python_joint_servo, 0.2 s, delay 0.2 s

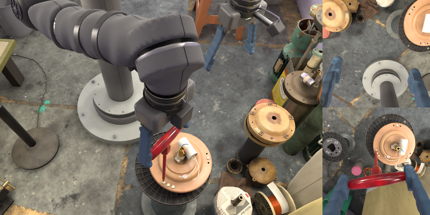R joints 50 8 -17 63 75 -142 -122, 653 -232 837, -1 0 -100, -15 99 1, 103. L joints 53 16 -58 81 95 -126 82, 562 73 807, 0 0 -100, -23 -97 0, 124. Camera 833 -390 1316, -42 35 -83, 64 77 0
right.servo_j([0.865, 0.148, -0.289, 1.099, 1.308, -2.479, -2.129])
right.gripper.move(0.103)
left.servo_j([0.919, 0.273, -1.005, 1.418, 1.666, -2.208, 1.439])
left.gripper.move(0.124)

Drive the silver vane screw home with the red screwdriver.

right.servo_j([0.867, 0.162, -0.306, 1.101, 1.323, -2.463, -2.260])
right.gripper.move(0.093)
